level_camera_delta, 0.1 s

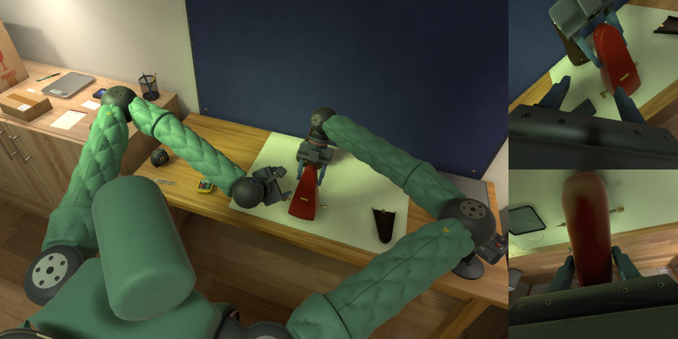R 190 836 838, -17 91 -38, 94 3 -34, 62. L 92 801 793, 52 49 70, 39 59 -70, 75. Base. Camera 999, 0 69 73, 100 0 0

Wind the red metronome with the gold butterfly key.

R493504502499500497490 L515501487492475474500 B500500500
